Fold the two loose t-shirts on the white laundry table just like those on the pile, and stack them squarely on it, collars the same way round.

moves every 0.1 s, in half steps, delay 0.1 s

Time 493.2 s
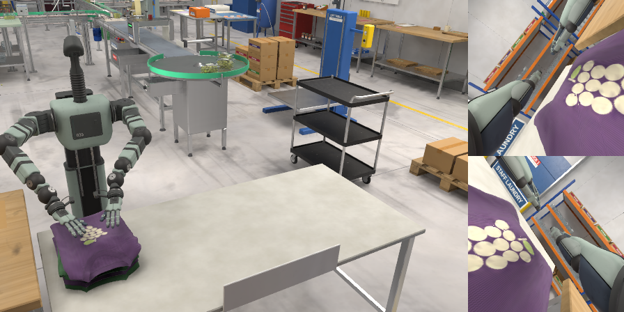C526 R356753582530591472566459437025t546587562i522620581m504629586r485622582e272686647 L386752599508591460483541590024t547413562i522381584m503372585r485378582e398700708

R500524504 L500526504
R500518504 L500520504
R500522504 L502520506
R501522502 L500522504
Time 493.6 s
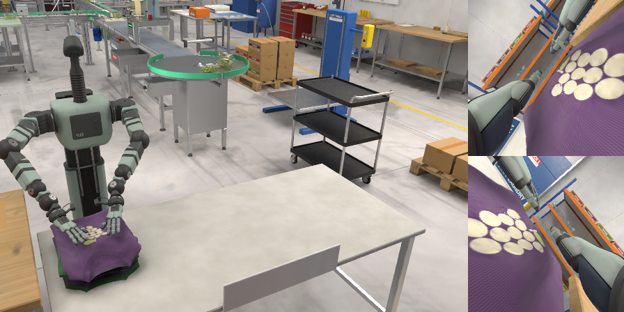C526 R355760582530591472566459437025t546587562i522620581m504629586r485622582e274690647 L386760599508591460483541590024t547413562i522381584m503372585r485378582e395704707

R501522502 L500520504
R501522504 L500520504
R500520504 L501520504
R499520503 L500522504
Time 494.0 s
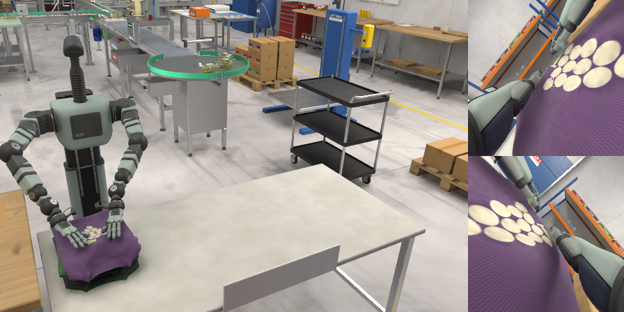C526 R356765582530591472566459437025t546587562i522620581m504629586r485622582e275693647 L386765599508591460483541590024t547413562i522381584m503372585r485378582e393707707

R499516503 L500516504
hold
hold
hold
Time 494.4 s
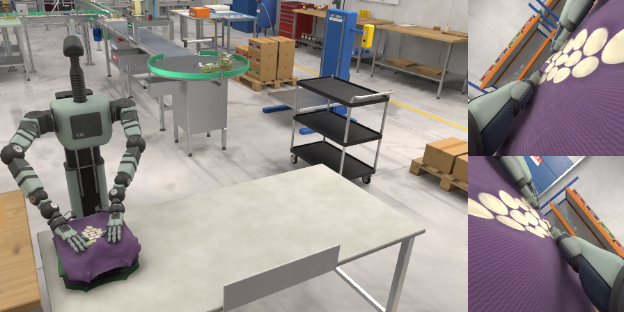C526 R355769582530591472566459437025t546587562i522620581m504629586r485622582e276696647 L386769599508591460483541590024t547413562i522381584m503372585r485378582e391709707

R501496504
L502498506
hold
R501496502 L502498506
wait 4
R501500504 L500500506
R501504504 L500504506
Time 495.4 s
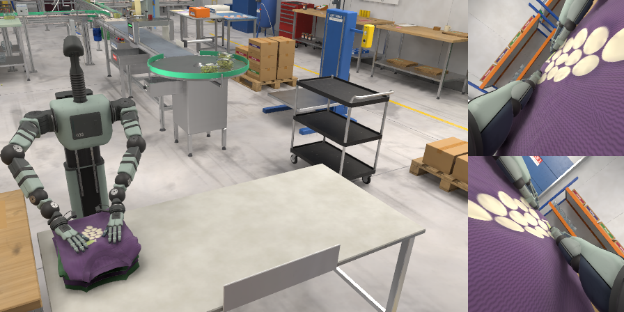C526 R356768582530591472566459437025t546587562i522620581m504629586r485622582e276696647 L387769599508591460483541590024t547413562i522381584m503372585r485378582e391709707

R500506504 L500506504
R499506503 L500506504
hold
hold
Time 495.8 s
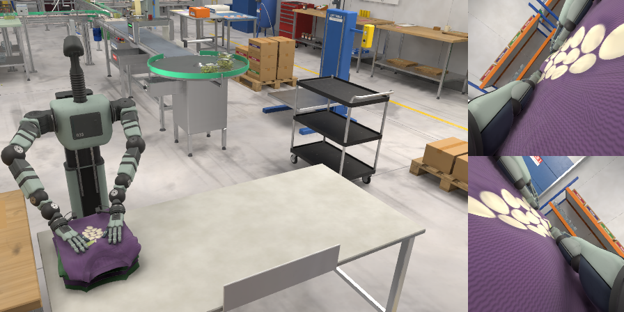C526 R356770582530591472566459437025t546587562i522620581m504629586r485622582e277697647 L387770599508591460483541590024t547413562i522381584m503372585r485378582e390710707

hold
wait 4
R500500504
hold
hold
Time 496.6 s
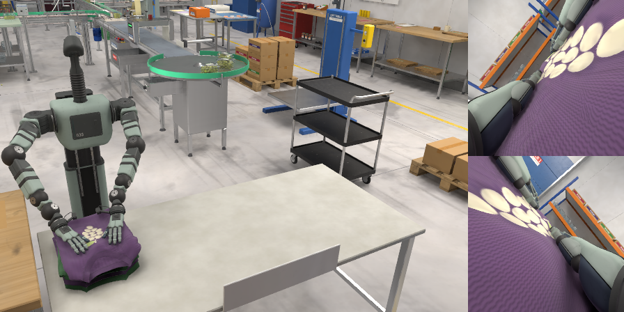C526 R356770582530591472566459437025t546587562i522620581m504629586r485622582e277697647 L386770599508591460483541590024t547413562i522381584m503372585r485378582e390710707

R499498503
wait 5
R501482504 L501484504
R501466504 L501468504
R501446502 L502446506e525476504
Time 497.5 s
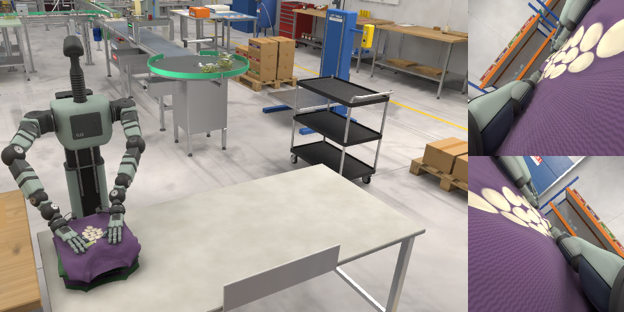C526 R355769582530591472566459437025t546587562i522620581m504629586r485622582e277696647 L386770599508591460483541590024t547413562i522381584m503372585r485378582e391710707

R500436504 L500434506
R498428507501500502500 L500426506503500501500
R495428510504502505500e484454502 L500428511504498500500
R490430514507504506500e482456503 L500430517507498502500
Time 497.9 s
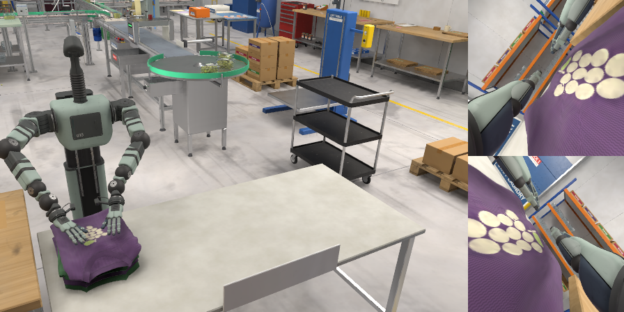C526 R355757582529592472566460437025t546587562i522620581m504629586r485622582e273688647 L387757599507591460483540590024t547413562i522381584m503372585r485378582e397702708

R484432521507504508500 L498434524507498502500
R481434524507504508500 L500436528507498502500
R478436527507504506500 L499438532507498502500
R477438530507506506500 L498438535507498502500e517468511
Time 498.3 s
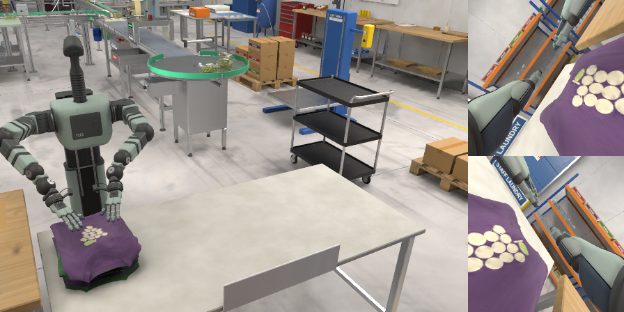C526 R352743585524594476567466433025t546587562i522620581m504629586r485622582e268677648 L386743603507593465481536591024t547413562i522381584m503372585r485378582e402693709

R478440532507506506500 L498440535507498502500e515474511
R478440532507504506500 L496442536507498502500
R478440532507504508500 L496442536509496501500
R478442534507504508500 L494444536510496503500
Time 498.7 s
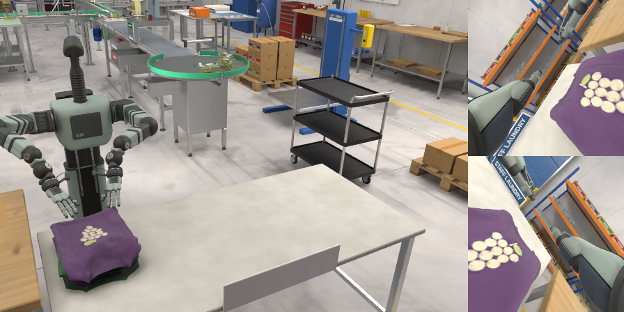C526 R347731591519596480565472430025t546587562i522620581m504629586r485622582e262667651 L386731610507595469479531593024t547413562i522381584m503372585r485378582e406686712

R477442536509506507500 L493446539510496503500
R476444539509506507500 L493448543511496502500
R477444541509504507500 L489450545511496502500
R476448543507504508500e489472515 L489452545510498503500
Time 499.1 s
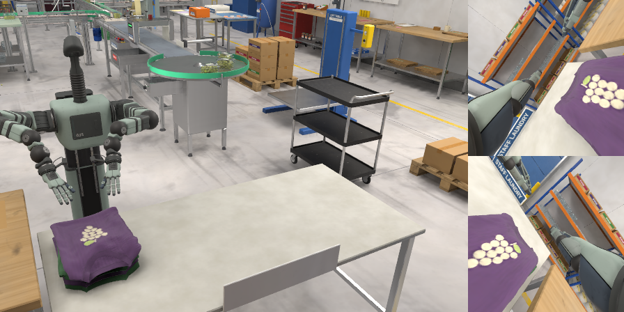C526 R342719598513598485564480426025t546587562i522620581m504629586r485622582e258659654 L384720618506597476476524594024t547413562i522381584m503372585r485378582e407678713

R475448541507504508500 L490452547510498503500
R475448541507504506500 L490452548510496503500e499456513
R476450543508504505500 L489454549510496503500e493442515
R475450546509506507500 L489454549507496502500e493436522
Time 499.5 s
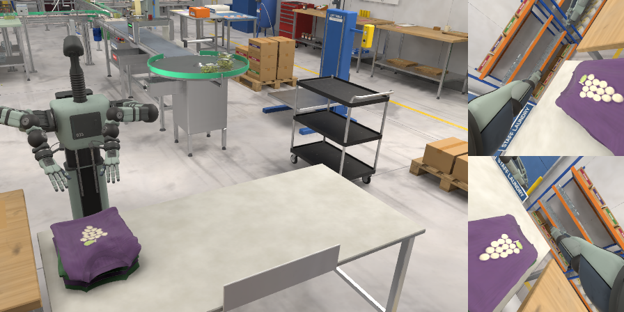C526 R336708607508599490562487423025t546587562i522620581m504629586r485622582e254653659 L382710627504598483474517595024t547413562i522381584m503372585r485378582e407670715

R476452543507504506500 L490456547507498502500e494440524
R480460537504502505500 L491466540507498502500e493450520
R486472526504502505500 L494476530505498502500e491460516
R495486515503502503500 L497488516
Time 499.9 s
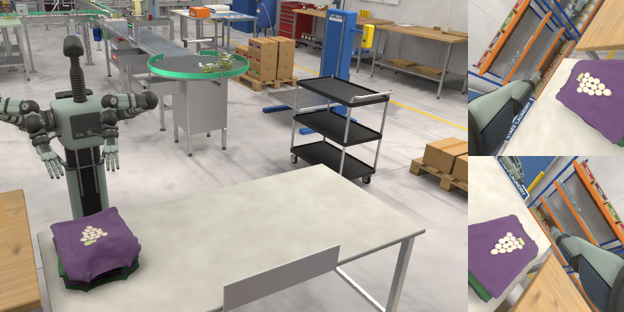C526 R331699615504600494560493421025t546587562i522620581m504629586r485622582e251647663 L379701636503599488472512595024t547413562i522381584m503372585r485378582e406657720

R500494506
hold
L501498502
hold
